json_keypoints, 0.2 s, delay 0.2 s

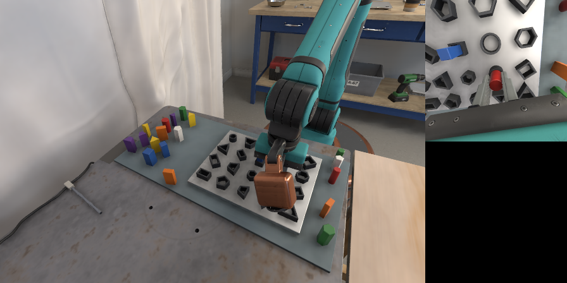R 646 21 792, 0 -1 -100, -18 98 -1, 22. Camera 1021 135 1244, -58 -49 -65, -61 79 -6
{"arm": {"points": [646.0, 22.1, 912.4, 649.8, 0.4, 792.6, 642.2, 41.6, 792.2]}}

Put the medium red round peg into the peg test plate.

{"arm": {"points": [646.0, 22.1, 910.2, 651.0, -7.1, 790.5, 640.6, 48.9, 789.9]}}
